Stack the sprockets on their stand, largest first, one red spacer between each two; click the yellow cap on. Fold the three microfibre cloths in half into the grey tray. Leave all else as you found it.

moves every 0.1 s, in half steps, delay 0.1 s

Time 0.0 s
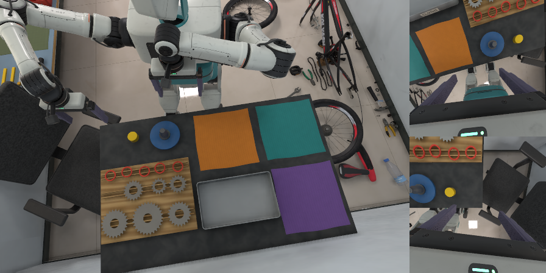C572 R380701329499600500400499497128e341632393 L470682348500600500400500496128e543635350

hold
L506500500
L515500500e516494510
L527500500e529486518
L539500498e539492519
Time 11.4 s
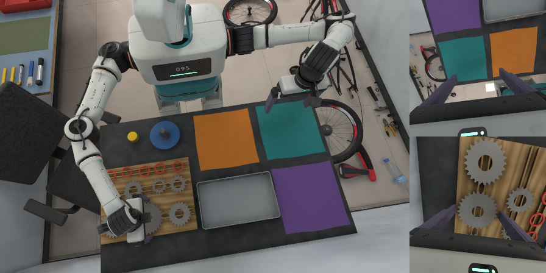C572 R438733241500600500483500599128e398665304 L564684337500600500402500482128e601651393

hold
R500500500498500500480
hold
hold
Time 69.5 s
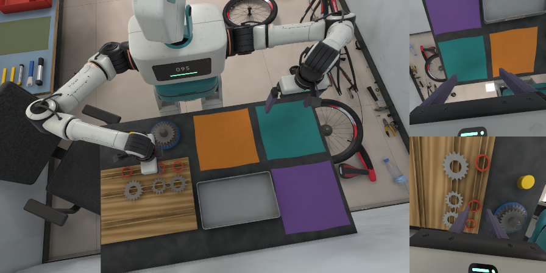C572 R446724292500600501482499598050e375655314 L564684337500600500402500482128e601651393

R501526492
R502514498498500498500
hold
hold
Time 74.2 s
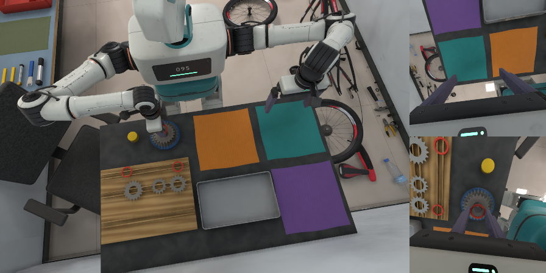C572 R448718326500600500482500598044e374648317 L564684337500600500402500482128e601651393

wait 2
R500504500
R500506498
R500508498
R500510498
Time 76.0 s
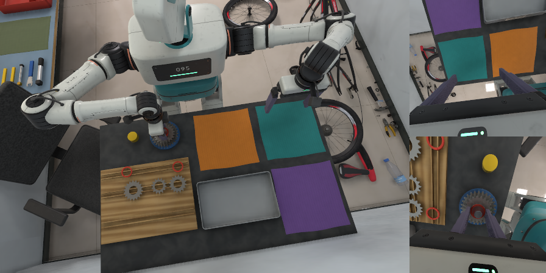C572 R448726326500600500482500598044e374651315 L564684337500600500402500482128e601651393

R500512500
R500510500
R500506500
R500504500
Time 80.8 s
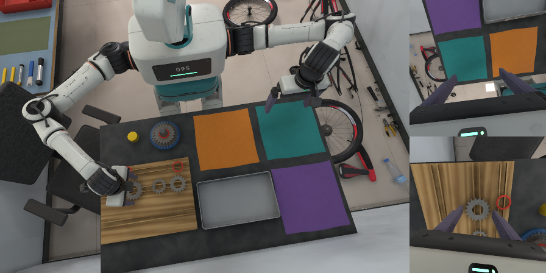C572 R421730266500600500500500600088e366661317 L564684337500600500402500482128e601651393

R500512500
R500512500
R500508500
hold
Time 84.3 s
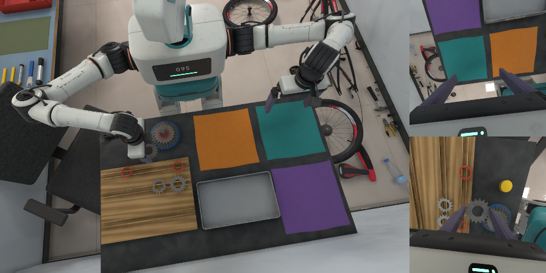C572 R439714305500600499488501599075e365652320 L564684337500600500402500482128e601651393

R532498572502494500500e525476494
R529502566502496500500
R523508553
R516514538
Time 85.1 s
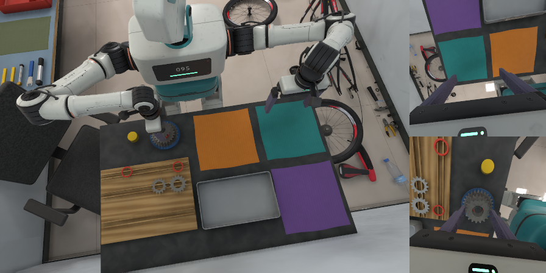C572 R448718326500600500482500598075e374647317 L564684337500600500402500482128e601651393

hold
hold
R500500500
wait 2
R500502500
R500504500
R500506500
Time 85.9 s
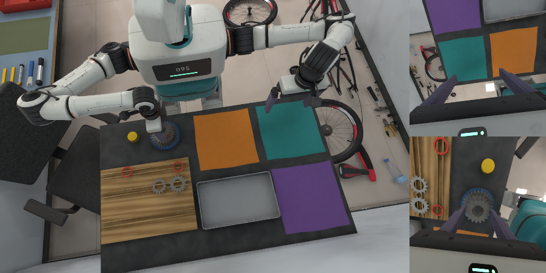C572 R448718326500600500482500598075e374647317 L564684337500600500402500482128e601651393

R500508500
R500512500
R502512500
R502510500
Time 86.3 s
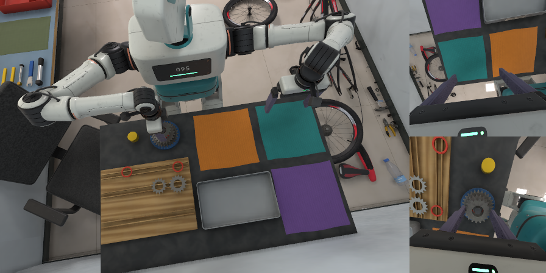C572 R448720326500600500482500598075e374648316 L564684337500600500402500482128e601651393

R500510500
R500512498
R500512498
R500512500
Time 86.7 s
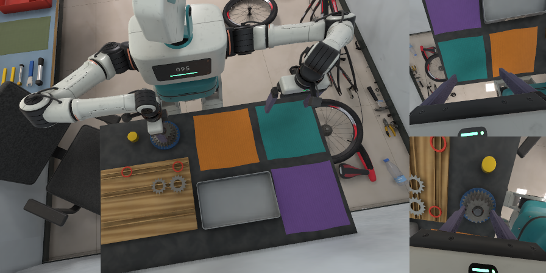C572 R448723326500600500482500598075e374650316 L564684337500600500402500482128e601651393

R500512502
R500510500
R500510500
R500510500
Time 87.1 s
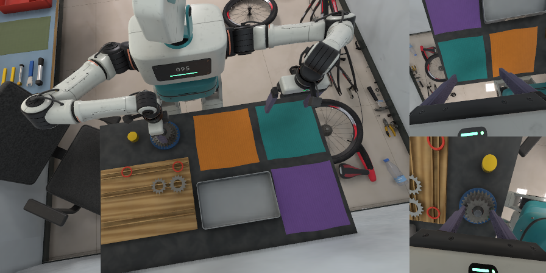C572 R448725326500600500482500598075e375651315 L564684337500600500402500482128e601651393

R500512500
R500512500
R500510500
R500508500
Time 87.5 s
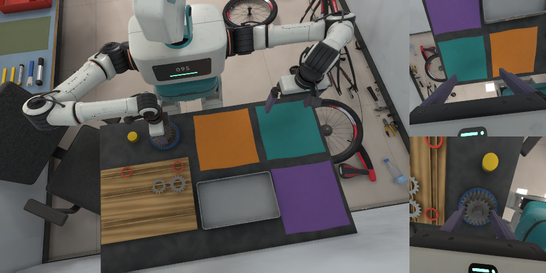C572 R448727326500600500482500598075e375652315 L564684337500600500402500482128e601651393

R500506500
hold
hold
R500502500500500500514
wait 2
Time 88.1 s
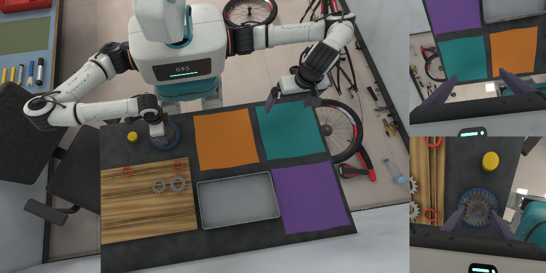C572 R448729326500600500482500598075e375653314 L564684337500600500402500482128e601651393

hold
hold
hold
hold
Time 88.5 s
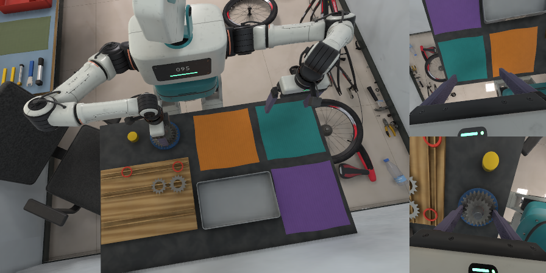C572 R448729326500600500482500598089e375653314 L564684337500600500402500482128e601651393

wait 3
R500492500e498492502
R500480500e499482506
R500466500
R498456498
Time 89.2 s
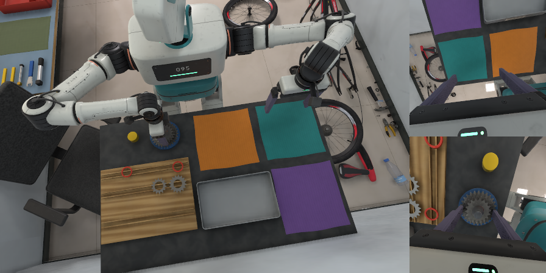C572 R448726326500600500482500598089e374650316 L564684337500600500402500482128e601651393

R488450486
R473454468
R458472452
R450492439500500500466
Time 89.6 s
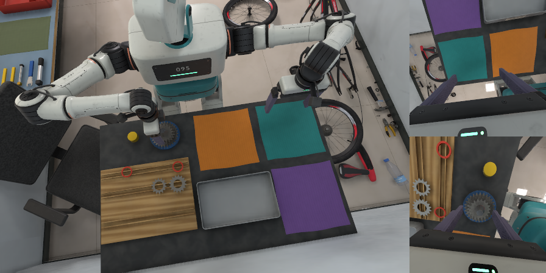C572 R444716322500600500482500598089e368649320 L564684337500600500402500482128e601651393

R445504434
R445510434
R445512434
R445514434e469518521
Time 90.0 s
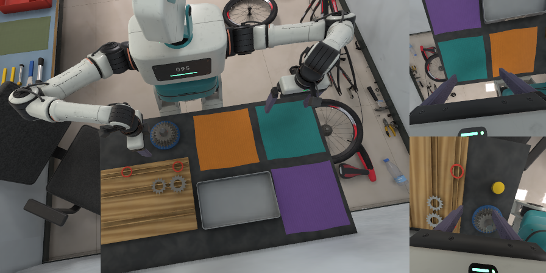C572 R432717308501600500482500598068e358655325 L564684337500600500402500482128e601651393

R443516434500502500500e475514520
R445514436
R447516438
R452518443
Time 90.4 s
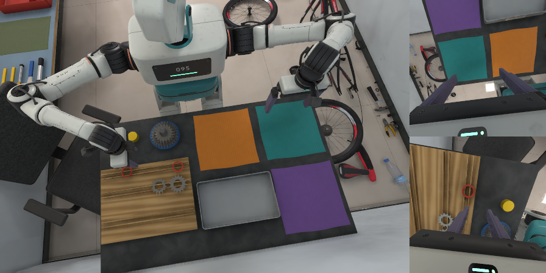C572 R420720294501600501483499599055e353659329 L564684337500600500402500482128e601651393

R463526457
R477534471
R490532485
R497522492
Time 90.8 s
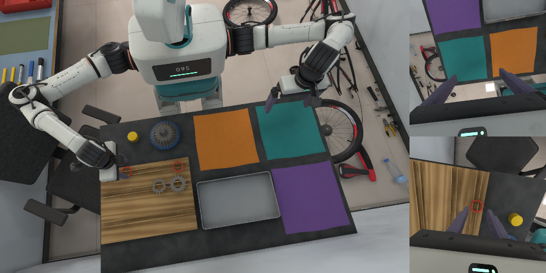C572 R412726285501600501483499599055e352662329 L564684337500600500402500482128e601651393

R498512498
hold
hold
hold
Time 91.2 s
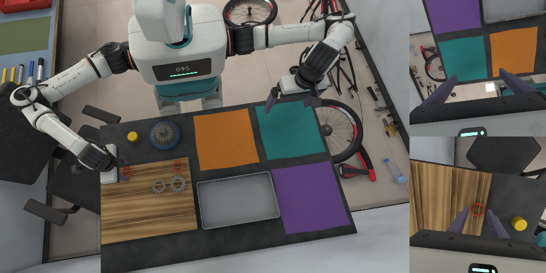C572 R412728285501600500483500599055e352663329 L564684337500600500402500482128e601651393

hold
R502502500
R502506502
R502510502
R502512500
R500512500
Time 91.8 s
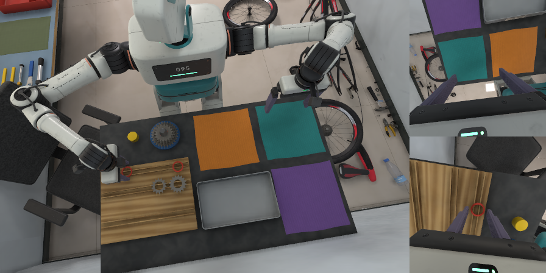C572 R412730285500600500483500599055e352663329 L564684337500600500402500482128e601651393

R500512500
R500510500
hold
hold
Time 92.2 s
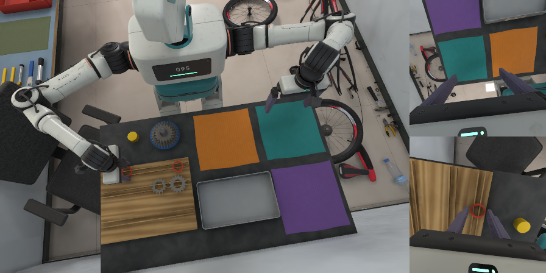C572 R412732285500600500483500599055e352664329 L564684337500600500402500482128e601651393

R500500500
hold
R500500500500500500478
hold
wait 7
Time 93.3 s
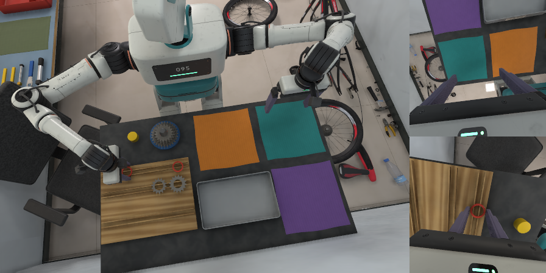C572 R413732285500600500483500599044e352664329 L564684337500600500402500482128e601651393

hold
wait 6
R500490500
R500478502
R505464505
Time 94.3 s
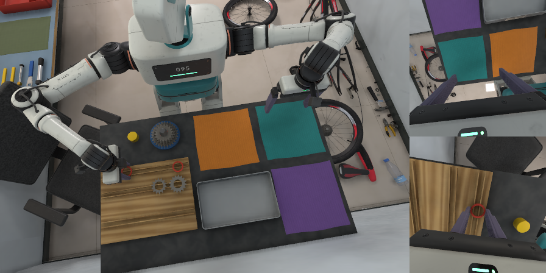C572 R413730285501600500483500599044e352664329 L564684337500600500402500482128e601651393

R512456514
R528456534e510476496
R543460552e513474494
R551468563500500502500e515474492
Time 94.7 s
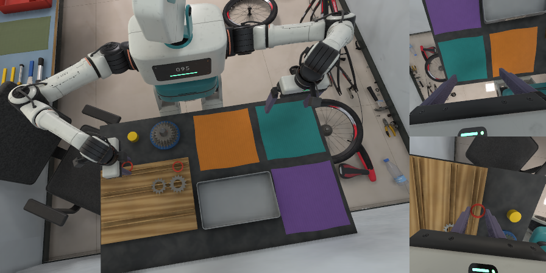C572 R418721292500600500483500599044e353659329 L564684337500600500402500482128e601651393

R553472564
R553476564
R555480566
R557486566
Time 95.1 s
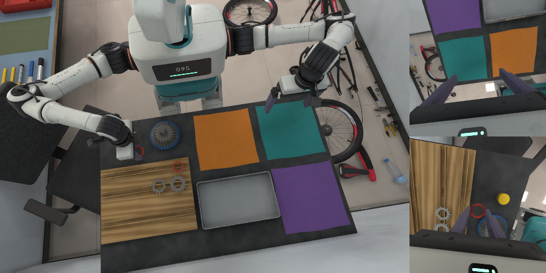C572 R430715306499600500483500599044e359654325 L564684337500600500402500482128e601651393

R557490566
R556496568
R553500566500498500500e547470478
R545506555e544474481
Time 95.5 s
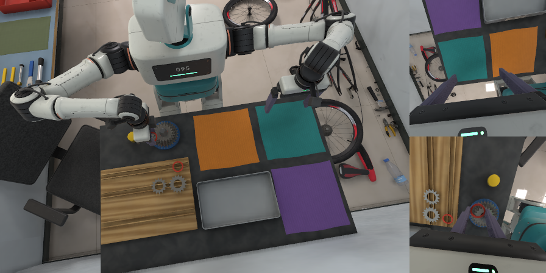C572 R443714320499600499483501599044e368648320 L564684337500600500402500482128e601651393

R535512543e536486484
R522518525e520498489
R509520509
R502512502
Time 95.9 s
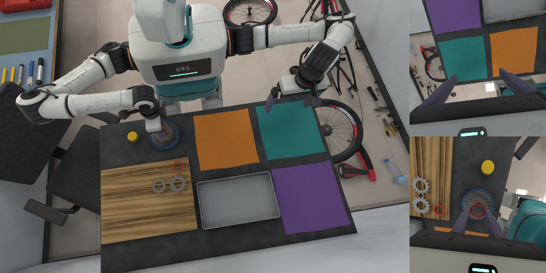C572 R448717326499600500483500598044e374646317 L564684337500600500402500482128e601651393

R500504500
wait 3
R500500500
R500504500
R502508500
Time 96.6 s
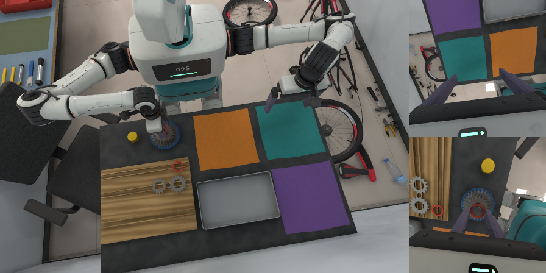C572 R448718326499600500482500598044e374647317 L564684337500600500402500482128e601651393

R502510500
R502510500
R500510500
R500512500
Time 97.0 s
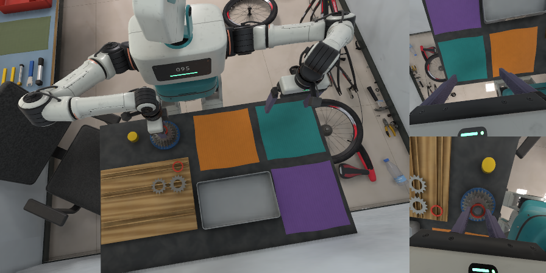C572 R448720326499600500482500598044e375648316 L564684337500600500402500482128e601651393

R500512500
R500512500
R500512500
R500512500
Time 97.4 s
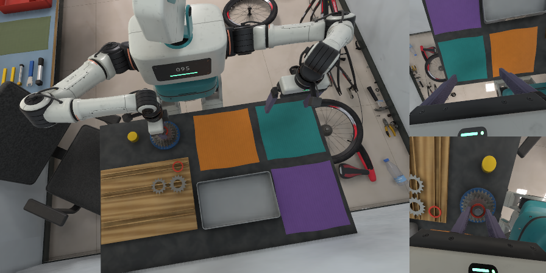C572 R448723326499600500482500598044e375649316 L564684337500600500402500482128e601651393

R500510500
R500510500
R500512500
R500512500
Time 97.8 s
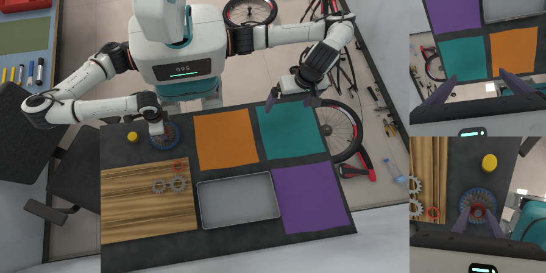C572 R448726326499600500482500598044e375650315 L564684337500600500402500482128e601651393

R500510500
R500506500
hold
hold
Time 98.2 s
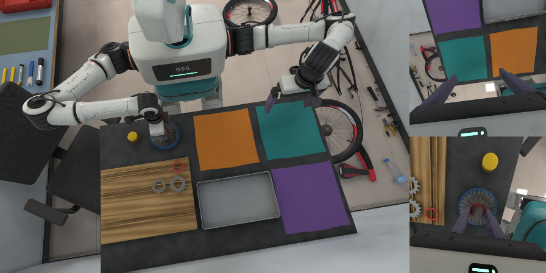C572 R448727326499600500482500598044e375651315 L564684337500600500402500482128e601651393

R500500500500500500511
hold
hold
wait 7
R500494500
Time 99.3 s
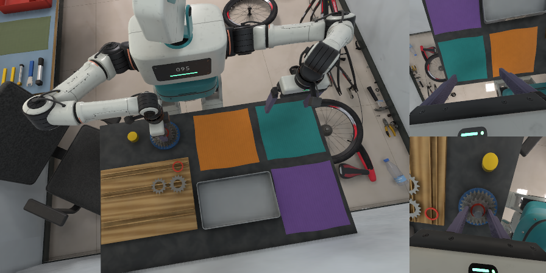C572 R448727326499600500482500598055e375651315 L564684337500600500402500482128e601651393

R500488500
R500480500
R500472500
R502462498
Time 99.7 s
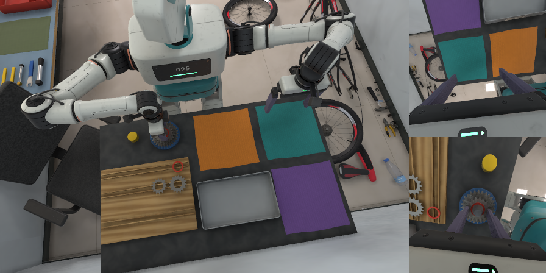C572 R448723326500600500482500598055e375649316 L564684337500600500402500482128e601651393

R503460491
R510468472e503484504
R515480453500502500500
R519490442500514500500
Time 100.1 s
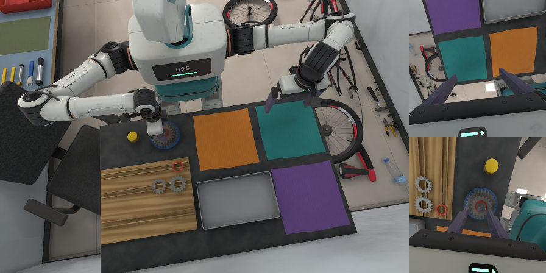C572 R450716321500600500483500599055e376646316 L564684337500600500402500482128e601651393

R521498440500524500525
R522504438500530500500
R522506438500532500500
R520508438498532498500
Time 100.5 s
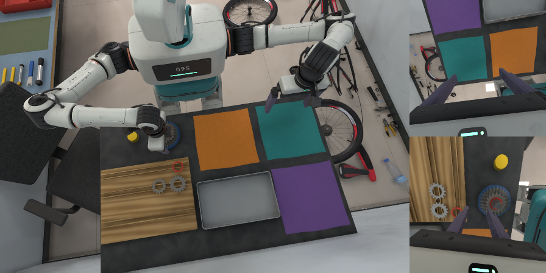C572 R455716307499600501504499600076e381648313 L564684337500600500402500482128e601651393

R521510440498534498500
R521510440498534498500e527498492
R520510438498532500500
R520510438498532500500
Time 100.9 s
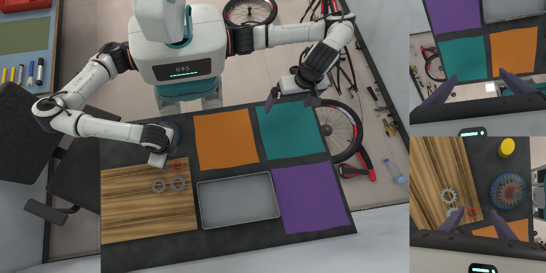C572 R459718293500600500529500596080e386648311 L564684337500600500402500482128e601651393

R521512440500532498500
R521512440500532498500
R521514442498530498500
R518518450498524500500
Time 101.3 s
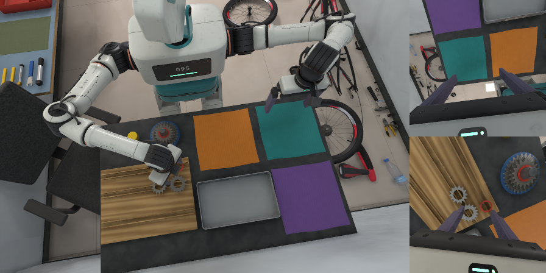C572 R463721280500600501551499586080e394651308 L564684337500600500402500482128e601651393

R514522461498516500500
R508526474498508500500
R504526485
R503522493
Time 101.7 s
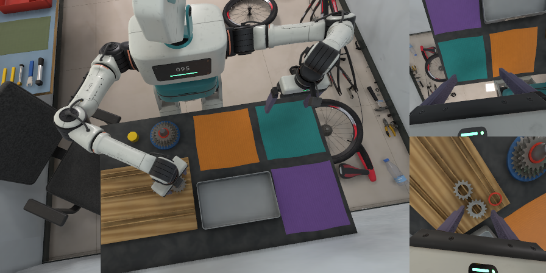C572 R465726274500600500558500582080e398654307 L564684337500600500402500482128e601651393

R501514496
hold
R500502500
hold
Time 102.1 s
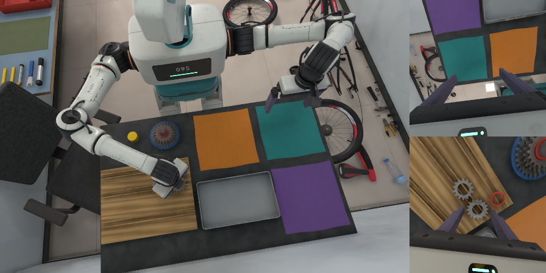C572 R465728274500600500557500582080e398655306 L564684337500600500402500482128e601651393

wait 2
R500502502
R500506500
R500508500
R502510500
R502510500
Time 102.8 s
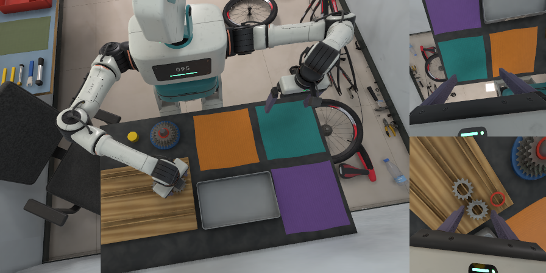C572 R465729274500600500557500582080e398655306 L564684337500600500402500482128e601651393

R502512498
R500510498
R500510500
hold
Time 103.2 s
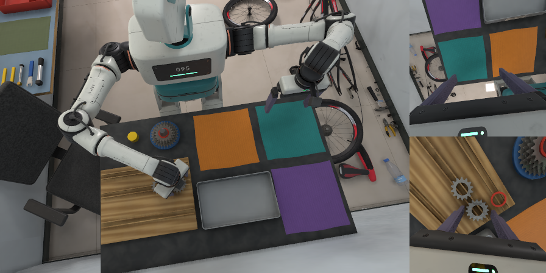C572 R466732274500600500557500582080e399656306 L564684337500600500402500482128e601651393

R500504500
hold
hold
hold
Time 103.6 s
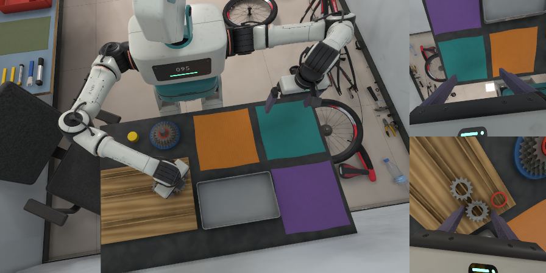C572 R466733274500600500557500582080e399657306 L564684337500600500402500482128e601651393

R500500500500500500477
hold
hold
hold
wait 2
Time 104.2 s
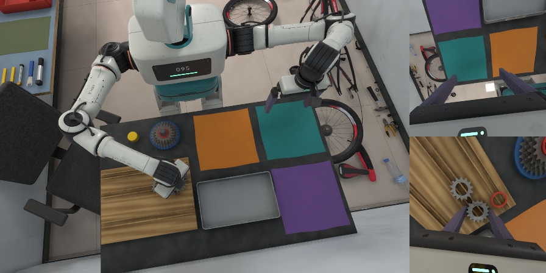C572 R466733274500600500557500582066e399657306 L564684337500600500402500482128e601651393

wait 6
R500492500
R500484500
R498472502
R497464507500498500500
R493460521500490500500
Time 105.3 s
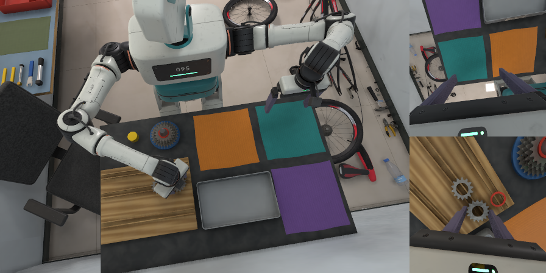C572 R465728274500600500557500582066e398654307 L564684337500600500402500482128e601651393

R488460538500480500500e476472512
R482466552500474500500
R478474562502470500500
R476478567502468500500
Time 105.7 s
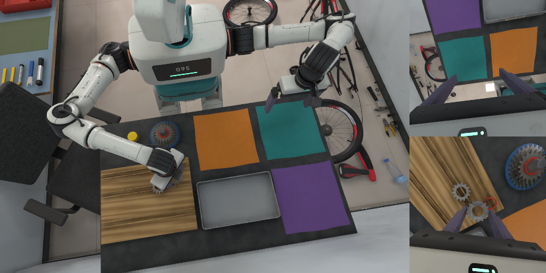C572 R463721283501600499544501590066e391649309 L564684337500600500402500482128e601651393

R476476567502468502500
R474478567502468502500
R476480567502470500500
R475486569502470500500
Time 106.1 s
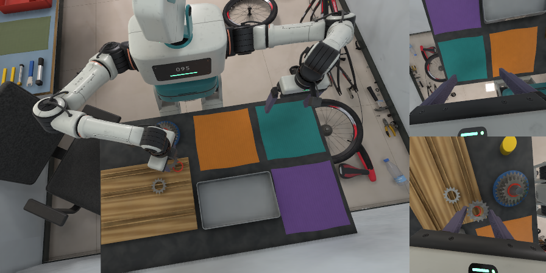C572 R458716298501600499521501598066e383647313 L564684337500600500402500482128e601651393

R475490571502468502500e474490514
R477494569502468502500e476490514
R477498569502470502500
R476500565502472500500
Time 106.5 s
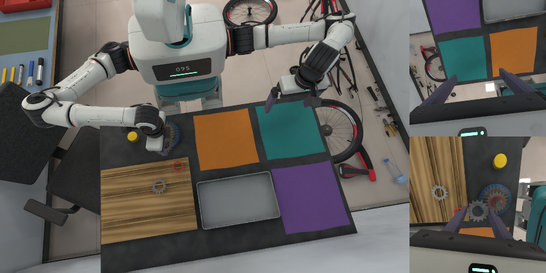C572 R452714313501600500497500600066e377646316 L564684337500600500402500482128e601651393

R479502558500476500500
R485508547500486502500
R489516534502496502500
R495518519
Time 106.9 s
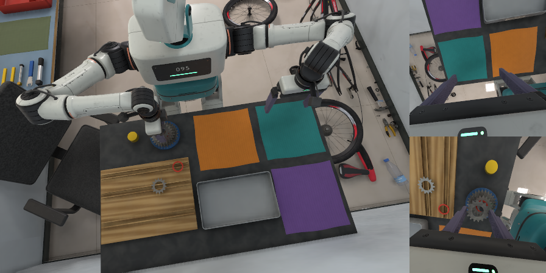C572 R449715325500600500483500598066e374646317 L564684337500600500402500482128e601651393

R497516507
hold
R500504500
hold
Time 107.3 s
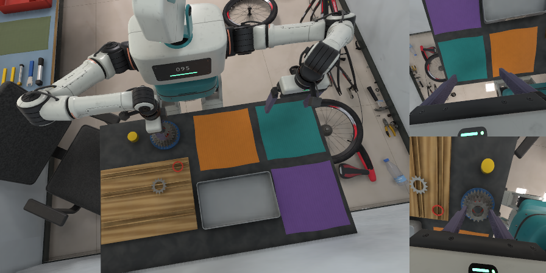C572 R448718326500600501483499599066e374647317 L564684337500600500402500482128e601651393

hold
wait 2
R500504500
R500506500
R500510502
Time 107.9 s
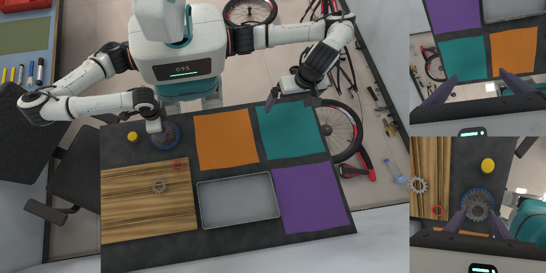C572 R448718326500600501483499599066e374648317 L564684337500600500402500482128e601651393

R502510502
R502510500
R500510500
R500512500
